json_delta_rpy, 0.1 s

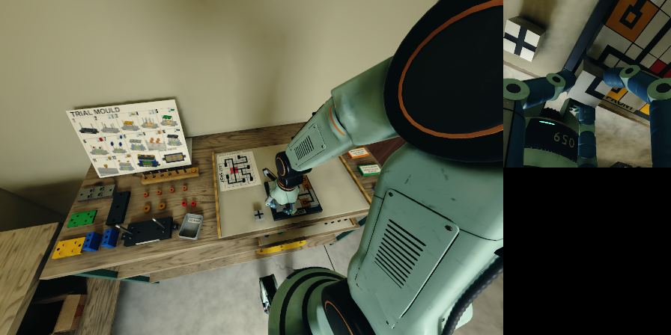R 293 42 79, -1 0 -100, 1 -100 0, 33, tips 0 -21 146, 23 13 146, -22 13 146. Base. Camera 44 197 682, 58 -11 -80, -18 -98 0

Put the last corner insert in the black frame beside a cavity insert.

{"arm": {"position": {"x": 0.1, "y": -0.5, "z": -4.4}, "rotation": {"roll": 0.0, "pitch": -0.3, "yaw": 0.3}, "grip": 0.12}}
